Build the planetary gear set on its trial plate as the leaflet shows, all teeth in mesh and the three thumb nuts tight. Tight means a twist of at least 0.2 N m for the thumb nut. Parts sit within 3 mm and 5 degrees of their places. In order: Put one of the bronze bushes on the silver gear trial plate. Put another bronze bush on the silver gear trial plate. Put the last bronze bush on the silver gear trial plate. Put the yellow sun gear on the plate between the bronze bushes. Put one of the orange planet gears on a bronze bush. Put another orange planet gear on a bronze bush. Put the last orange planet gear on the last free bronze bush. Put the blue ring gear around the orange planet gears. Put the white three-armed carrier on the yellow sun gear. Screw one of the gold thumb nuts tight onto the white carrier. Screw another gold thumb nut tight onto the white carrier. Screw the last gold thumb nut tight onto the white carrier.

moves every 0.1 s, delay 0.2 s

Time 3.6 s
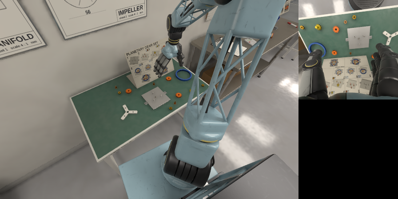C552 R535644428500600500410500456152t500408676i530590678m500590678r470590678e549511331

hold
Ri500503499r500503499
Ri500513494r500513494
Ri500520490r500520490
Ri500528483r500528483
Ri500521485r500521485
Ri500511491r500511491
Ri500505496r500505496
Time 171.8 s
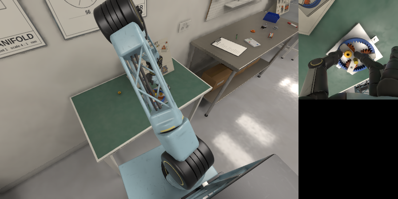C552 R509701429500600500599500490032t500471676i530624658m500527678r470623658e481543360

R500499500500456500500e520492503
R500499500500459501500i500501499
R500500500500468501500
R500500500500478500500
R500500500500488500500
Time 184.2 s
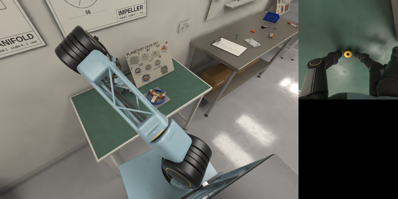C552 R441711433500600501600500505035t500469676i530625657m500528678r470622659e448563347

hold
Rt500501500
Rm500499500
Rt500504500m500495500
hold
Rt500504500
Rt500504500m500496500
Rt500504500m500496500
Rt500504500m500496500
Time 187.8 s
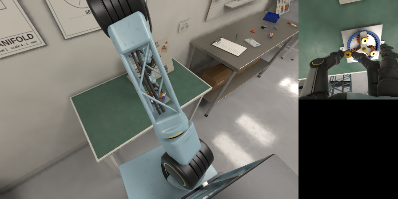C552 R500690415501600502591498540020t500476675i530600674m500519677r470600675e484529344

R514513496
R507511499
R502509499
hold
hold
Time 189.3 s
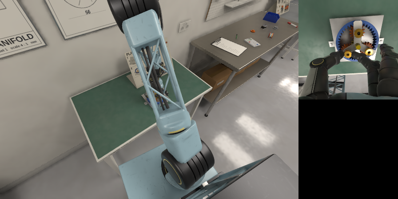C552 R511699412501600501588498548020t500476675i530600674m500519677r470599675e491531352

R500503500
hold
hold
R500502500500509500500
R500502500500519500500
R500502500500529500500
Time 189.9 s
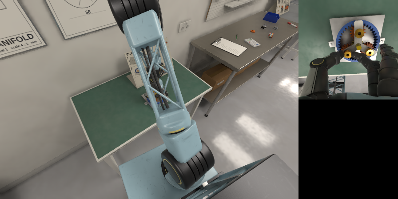C552 R511700412501600502588498548019t500476675i530600674m500519677r470599675e492532353

R501502500500536500500
R500502500500540500500
R500502500500541499500
R500502500500542499500
R500502500500541500500
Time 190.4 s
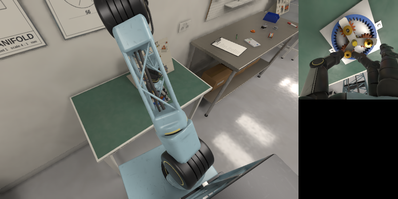C552 R511700412501600501600499496019t500476675i530600674m500519677r470599675e483535352

R500502500500539500500
R500503500499536500500
R500502500499528500500e481513499
R500502500500519500500
R500502500500510500500
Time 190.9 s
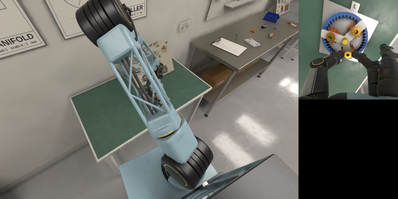C552 R511700412502600500577498436019t500476675i530600674m500519677r470599675e471541350

R500502500500504500500
hold
hold
Rt500504499m500493498
Rt500501500m500499500
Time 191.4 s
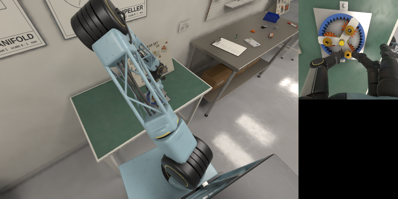C552 R511700412502600499559498419019t500476675i530600674m500519677r470599675e468543349

Rt500499500m500501500
Rt500499500
Rt500499500m500501500
Rt500499500
Rt500497500m500502500
hold
Ri500502499r500502499
Ri500513492m500503500r500513492
R500500502500495500500i500514491r500519488
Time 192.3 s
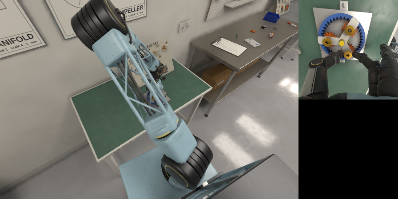C552 R511701411502600499559498419026t500473675i530600674m500522677r470599675e468543349

R501500504500487500500i500512492m500503500r500519487
R502500506501479501500t500500501i500510492
R503500507501472502500i500509493r500507494
R504500507500473501500i500508493r500504496
R503500505500479501500i500506495r500503497
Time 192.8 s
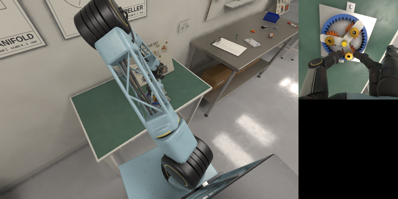C552 R511701413502600500572499431031t500472675i530616665m500526678r470620661e471542351

R495500507500487501500r500503497
R484499512500494501500r500503497
R482500506r500505496
R491500490
R494500478m500497500
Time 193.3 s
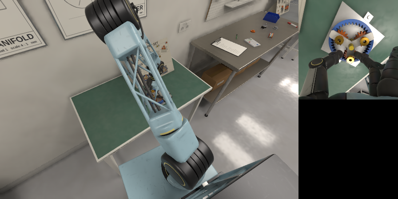C552 R509701417500600500591500458031t500472676i530625657m500526678r470621660e476541353

R484501476m500494500r500501499
R492500478500501500500m500490499
R522501476m500485497
R536500485m500488497
R521499507m500498500e508502509
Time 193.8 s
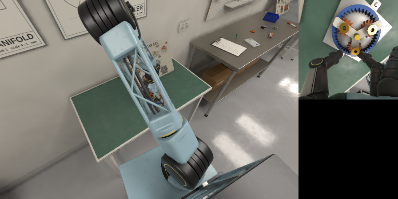C552 R505701410500600500591500458038t500472676i530625657m500533680r470625657e476538349

R509500522m500502500e497510511
R517501525t500505498
R510500521t500506498m500503500
R480500521t500509498
R462500512t500506499
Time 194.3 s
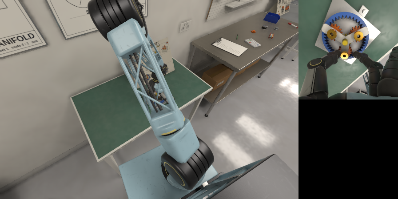C553 R516701412500600500591500458036t500465677i530625657m500525678r470625657e481538353

R477500493t500501500
R492500480t500499500
R485501476m500493499
R492500478m500490498
R521500476m500485497
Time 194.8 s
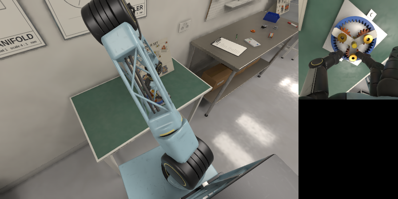C553 R507701414500600500591500458038t500473676i530625657m500534679r470625657e474540351

R536500486m500489498
R521499507m500499500
R509500522m500502501
R518501525t500505499m500503501
R510501521t500507499
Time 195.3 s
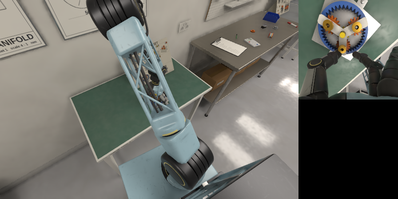C552 R512701406499600500591501458032t500467676i530625657m500523677r470625657e480536351

R479500521t500509498e480513500
R462500512t500506499m500501500
R477500493t500501500
R492500480t500499500
R485501476m500494499
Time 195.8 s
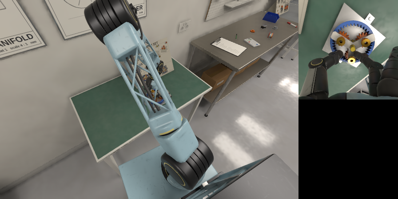C552 R509701418500600500591500458032t500473675i530625657m500527678r470625657e476541353

R491500478m500491498
R521500475m500486497
R536500486m500490497
R521499507m500499500
R509500522m500502501
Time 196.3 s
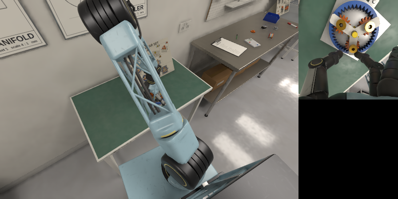C552 R509701407500600500591500458031t500472676i530625657m500526678r470625657e478536349

R518501525t500505499
R516500518t500507499
R496500511m500501500
R481500506t500508498
R486500502t500502500
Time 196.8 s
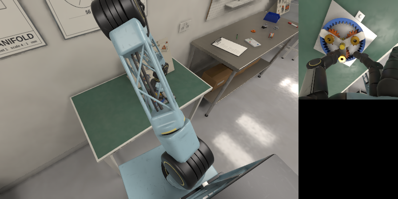C553 R517701414500600500591500458036t500467677i530625657m500526678r470625657e481538354

Rt500499500
hold
R499500500
hold
R498500502
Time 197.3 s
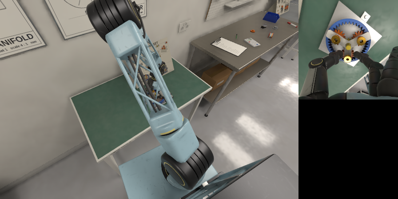C552 R512700415500600500591500458031t500472676i530625657m500526678r470625657e478539353

R489500508
R481500511
R486500498
R495500482
R491500475e495492487
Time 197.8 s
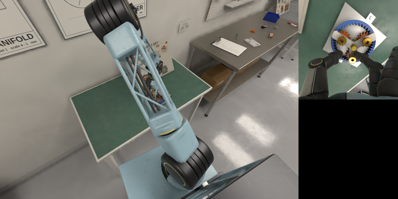C552 R508701418500600500591500458033t500471676i530625657m500528678r470625657e476541353

R484500477m500492499
R505501478m500488498
R533501478m500485497
R532500495m500494498
R512499516m500501500
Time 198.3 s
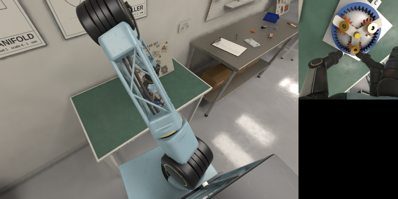C552 R505701410500600500591500458039t500471676i530625657m500533680r470625657e476537348

R511500526
R518501523t500507499m500503501
R496500520t500508499
R466500518t500508498
R466500503t500503499
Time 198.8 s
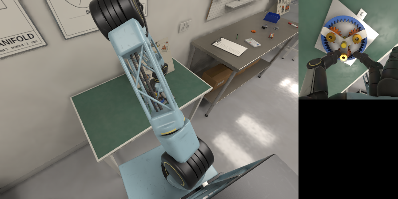C553 R517701413500600500591500458036t500466677i530625657m500526678r470625657e481539354

R487500485t500499500
R490500476
R484500477m500493498
R504500477m500489497
R532501478m500486497
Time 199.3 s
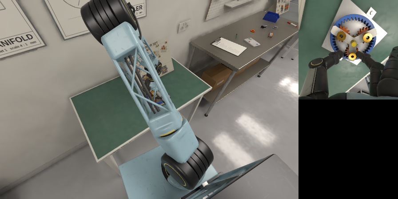C552 R506701413500600500591500458039t500472676i530625657m500535680r470625657e474539350

R532500495m500494499e516497509
R513500516m500500501
R511500526m500502501
R518501523t500506499
R497499521t500508498
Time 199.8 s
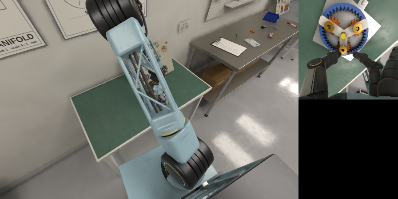C552 R513700409499600500591501459034t500466677i530625657m500524677r470625657e480536351

R467500519t500508498m500501500
R466500503t500503499
R486500484t500499500
R490500476
R484500477m500493499
